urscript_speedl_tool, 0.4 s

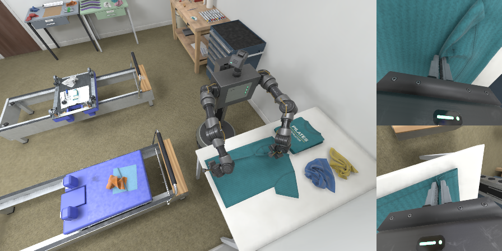R 153 1253 412, -16 89 42, -33 -45 83, 10. L 660 1252 514, -5 99 13, -36 -14 92, 5. Base. Camera 2081, -2 84 54, 100 2 0

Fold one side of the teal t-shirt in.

speedl(in_tool([0.000, -0.043, -0.033, 0.43, 0.01, 0.00]), a=5) # right
rq_move(173) # right
speedl(in_tool([0.000, -0.049, -0.011, 0.22, -0.01, 0.00]), a=5) # left
rq_move(175) # left
set_base([0.000, 0.000, 0.000])
